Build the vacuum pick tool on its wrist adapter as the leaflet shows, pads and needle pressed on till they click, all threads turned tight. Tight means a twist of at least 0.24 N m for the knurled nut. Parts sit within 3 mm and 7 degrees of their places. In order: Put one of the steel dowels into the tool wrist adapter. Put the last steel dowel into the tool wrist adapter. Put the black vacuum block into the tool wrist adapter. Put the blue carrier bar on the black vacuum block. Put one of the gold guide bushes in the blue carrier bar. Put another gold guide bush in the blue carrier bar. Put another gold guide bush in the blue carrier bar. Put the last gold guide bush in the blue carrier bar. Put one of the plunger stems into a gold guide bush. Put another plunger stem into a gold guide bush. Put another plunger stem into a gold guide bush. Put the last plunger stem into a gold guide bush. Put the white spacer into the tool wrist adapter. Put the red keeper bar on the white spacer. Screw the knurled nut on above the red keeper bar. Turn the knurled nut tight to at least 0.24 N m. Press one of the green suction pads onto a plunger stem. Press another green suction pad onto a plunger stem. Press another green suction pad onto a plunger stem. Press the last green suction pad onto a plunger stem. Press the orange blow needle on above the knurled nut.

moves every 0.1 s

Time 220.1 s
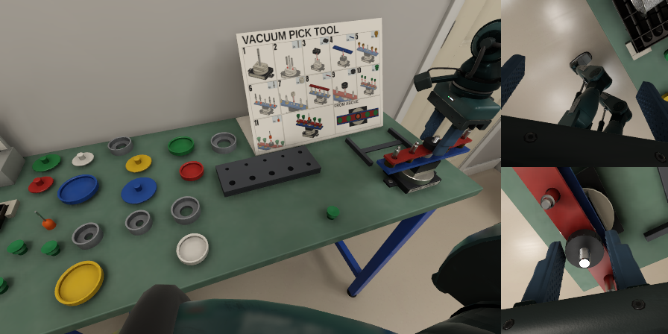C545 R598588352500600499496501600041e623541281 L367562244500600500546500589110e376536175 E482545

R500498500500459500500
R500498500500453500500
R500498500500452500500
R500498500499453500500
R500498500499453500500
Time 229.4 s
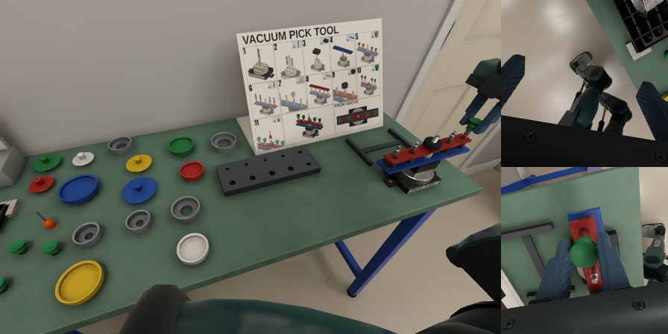C545 R621582361500600501533501406024e620543286 L367562244500600500546500589110e376536175 E482545

R499510501
R499511500
R499511501
R499511501
R499512501
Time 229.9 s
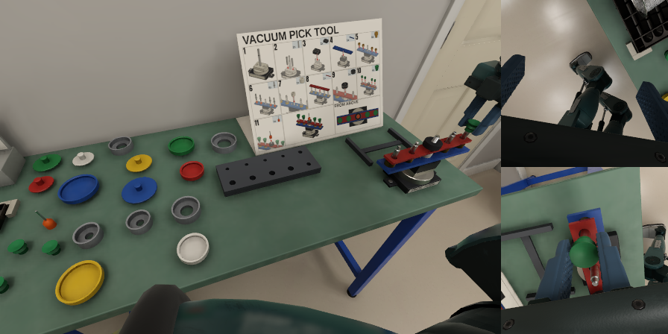C545 R621583361500600501533501405024e621543286 L367562244500600500546500589110e376536176 E482545

R499513501
R501502501499500500500
R500502501
hold
hold
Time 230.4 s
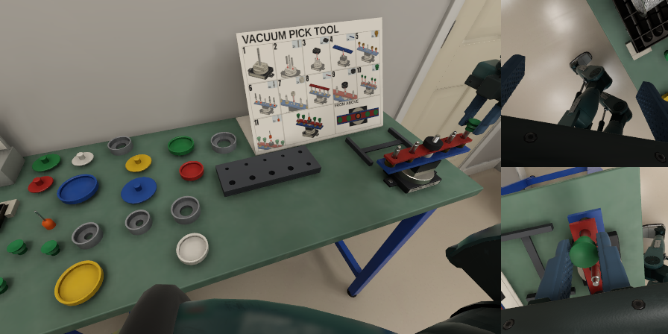C545 R621583361501600501533501405024e620543286 L367562244500600500546500589110e376536175 E482545

hold
hold
R500501500
hold
hold
hold
R500500500
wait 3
R500500500500500500513
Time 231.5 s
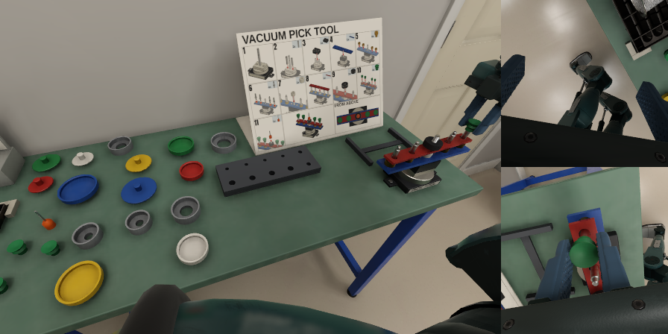C545 R621583360501600501533501405024e620543286 L367562244500600500546500589110e376536175 E482545

hold
hold
hold
hold
R500503500
R499507500498499500500
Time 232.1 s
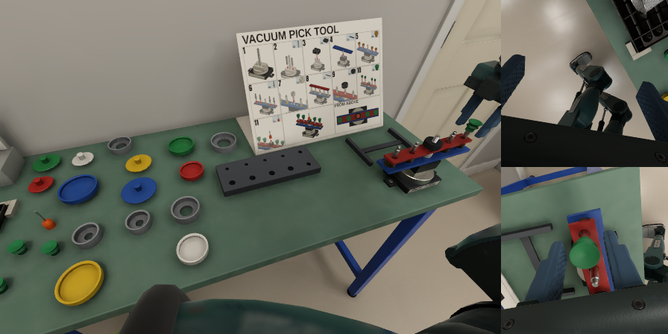C545 R621583360501600501533501405037e620543286 L367562244500600500546500589110e376536175 E482545

R499511500498498501500
R499515500
R500514500499500500500
R500510500
R499506500
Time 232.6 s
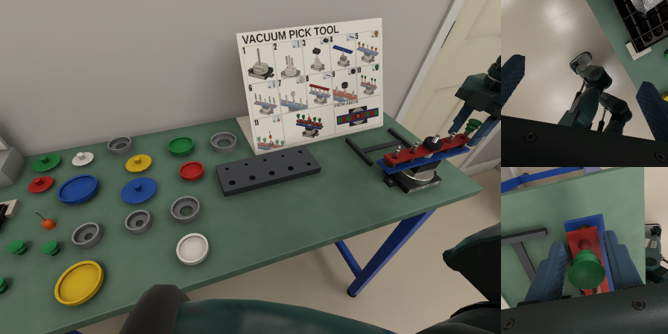C545 R621590360500600498534498406037e620544287 L367562244500600500546500589110e376536175 E482545

hold
hold
hold
R500500500500500500463
hold
hold
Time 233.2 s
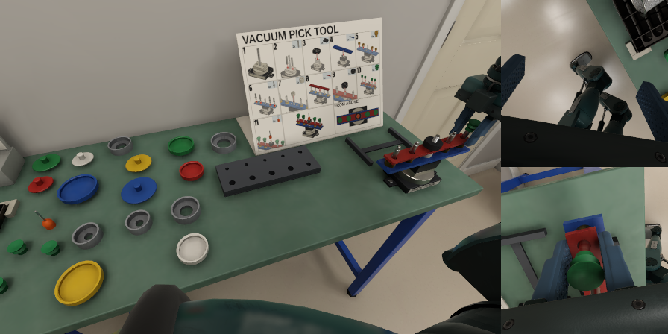C545 R620590360500600498534498406028e620544286 L367562244500600500546500589110e376536175 E482545

hold
hold
R501500500
R501500499500501500500
hold
R501500498500502500500
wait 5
R501500499500501500500
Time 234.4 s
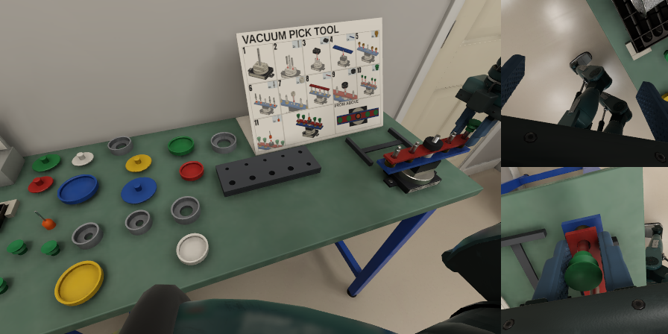C545 R621590360500600498533498405028e620544286 L367562244500600500546500589110e376536175 E482545

R501500498
hold
hold
R500500500
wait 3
R500500500500500500510
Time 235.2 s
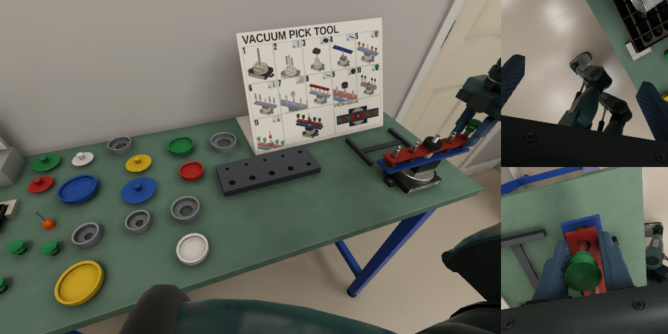C545 R621590360500600498532498405028e620544286 L367562244500600500546500589110e376536175 E482545

R500500500500500500507
R500499500
R500495499
R501488499
R501477499
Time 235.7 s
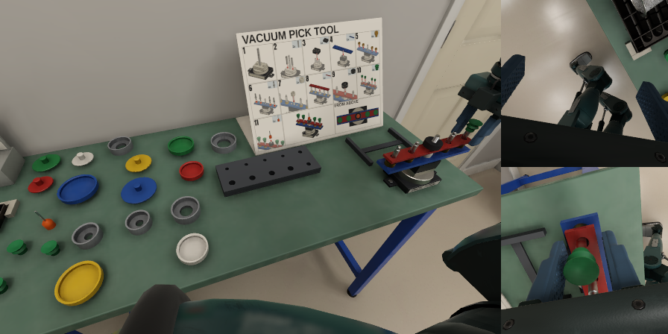C545 R621588359500600498532498405035e620543286 L367562244500600500546500589110e376536175 E482545

R500467499
R499461499
R500462500
R500471500
R500483500e498494505
